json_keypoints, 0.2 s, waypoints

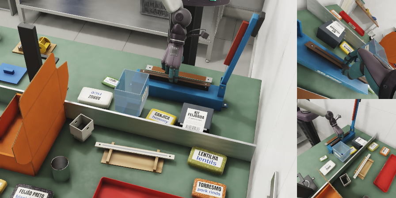R 589 -100 919, 0 0 -100, 96 -26 0, 15, tips 15 31 124, 24 61 125, 7 61 125, -11 43 56, -22 42 51. Base. Camera 1843 -239 2055, -70 2 -71, -1 100 4
{"arm": {"points": [588.6, -99.8, 1039.1, 571.6, -95.0, 919.1, 605.6, -104.3, 919.1], "thumb": [14.9, 31.2, 124.4], "index": [23.8, 61.5, 125.1], "middle": [6.7, 61.3, 125.4], "ring": [-10.5, 43.1, 55.8], "little": [-22.2, 42.1, 51.1]}, "base": [0.0, 0.0, 0.000]}

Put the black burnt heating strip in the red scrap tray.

{"arm": {"points": [588.3, -99.9, 1047.0, 578.2, -97.0, 927.0, 598.3, -102.5, 927.0], "thumb": [16.0, 45.5, 120.3], "index": [22.8, 55.3, 123.4], "middle": [6.1, 53.7, 122.2], "ring": [-10.3, 42.6, 55.8], "little": [-21.8, 42.1, 51.2]}}
